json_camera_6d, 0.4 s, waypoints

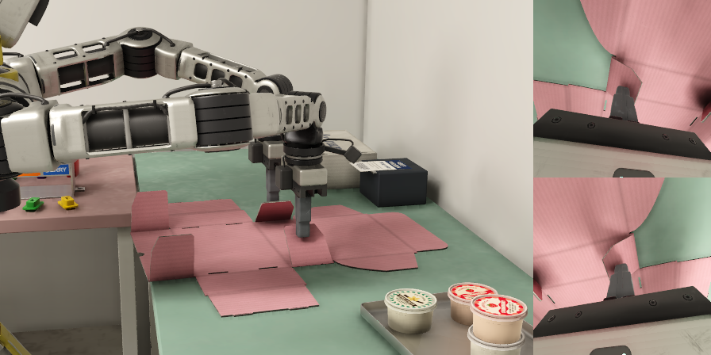R 62 89 1447, 0 97 26, 27 25 -93, 0. L 12 41 1622, 0 97 26, 27 25 -93, 0. Base. Camera 519, 0 -97 -26
{"right": {"position": [0.062, 0.089, 1.447], "rotation": [0.963, -0.070, 0.260, 0.269, 0.250, -0.930], "gripper": 0.000}, "left": {"position": [0.012, 0.041, 1.622], "rotation": [0.964, -0.071, 0.257, 0.267, 0.251, -0.930], "gripper": 0.000}, "base": [0.000, 0.000, 0.000]}

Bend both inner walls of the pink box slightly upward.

{"right": {"position": [0.061, 0.113, 1.345], "rotation": [0.983, -0.041, 0.179, 0.183, 0.258, -0.949], "gripper": 0.000}, "left": {"position": [-0.042, 0.013, 1.708], "rotation": [0.964, -0.069, 0.258, 0.267, 0.250, -0.931], "gripper": 0.000}, "base": [0.000, 0.000, 0.000]}
